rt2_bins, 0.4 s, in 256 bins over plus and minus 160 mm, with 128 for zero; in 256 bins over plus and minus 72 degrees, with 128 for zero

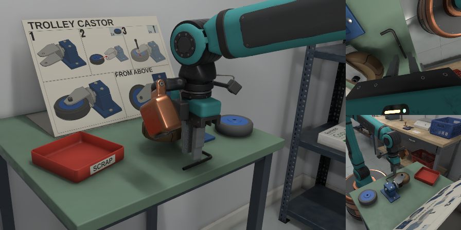R 454 277 890, 0 0 -100, -96 -29 0, 24. Camera -197 516 1216, 90 -27 -34, -27 -96 4

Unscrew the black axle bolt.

0 139 132 149 128 128 60 200
